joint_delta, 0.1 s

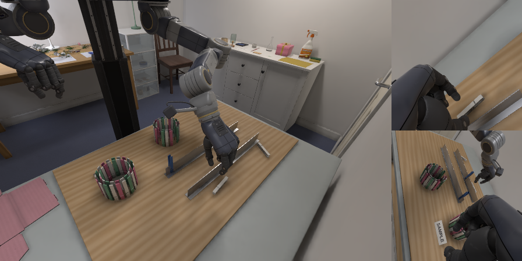R joints 68 93 -73 110 115 -71 -26, 404 -169 250, 0 0 -100, 36 93 0, 14, tips 15 26 124, 15 68 125, 7 44 74, -10 41 66, -21 39 59. L joints 31 74 -85 69 40 -65 58, 670 195 85, 5 1 -100, -97 -24 -5, 14, tips 15 -26 124, 15 -68 125, 7 -43 74, -10 -40 66, -22 -39 60. Torso joints 603. Base. Camera 942 -14 473, -70 36 -61, 42 90 4

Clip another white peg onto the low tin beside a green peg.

R500500500500500500500501t500501500i499500500m500500500r500500499l500500500 L457504513438480473553499t500500500i500500500m500500500r500500500l500500500 B500500500
